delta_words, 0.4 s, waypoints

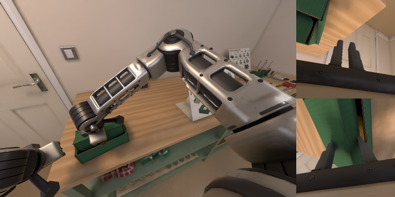R -208 375 265, -22 90 38, 45 44 -78, 49. L -335 365 155, -39 81 43, -73 1 -68, 14. Base. Head -29 35. Camera 483, 0 58 81, 100 0 0

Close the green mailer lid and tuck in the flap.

R right 2 near 2 tipnear 13 ccw 1 tipright 8 open 13 L right 0 tipaway 0 open 1 B500500500
